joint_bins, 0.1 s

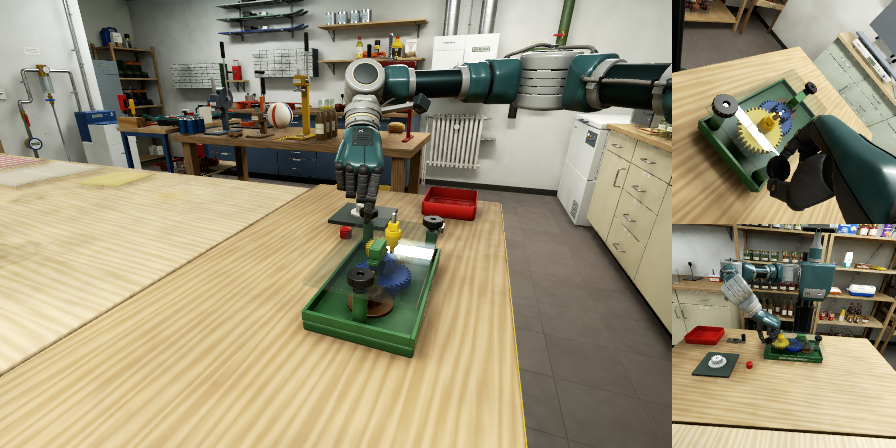R joints 96 51 -98 76 131 -84 -86, 547 -210 89, 2 0 -100, -31 95 -1, 13, tips 16 27 124, 15 66 125, 7 45 63, -10 43 56, -22 41 51. Torso joints 654. Base. Camera 384 331 290, 35 -86 -37, -93 -38 -1

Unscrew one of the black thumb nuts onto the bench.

127 114 128 114 122 102 91 0 128 128 128 128 128 128 128 128 128 128 128 128 128 128 128 128 128 128 128
